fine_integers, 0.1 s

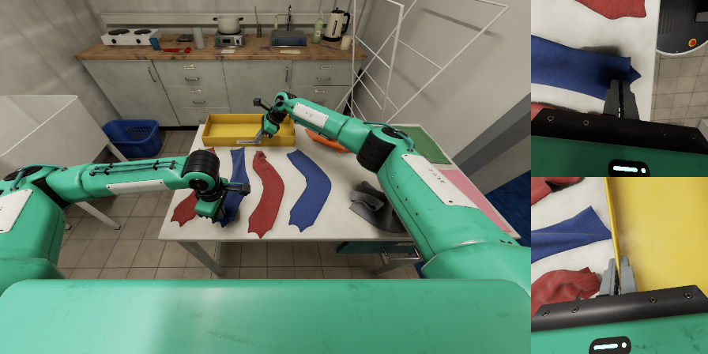R 756 41 905, -1 57 -82, 100 1 0, 5. L 387 142 914, -1 0 -100, -97 25 1, 3. Base. Head 0 52. Camera 132 1 1426, 62 0 -79, 0 -100 0
75584,4073,90513,-18692,-18772,-5811,481,38688,14174,91411,19228,-24734,-71,336,0,0,0,-10,9007

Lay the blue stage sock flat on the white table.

75631,4070,90575,-18728,-18810,-5937,0,40195,14241,90223,18676,-25138,-75,0,5,18,0,3,9007
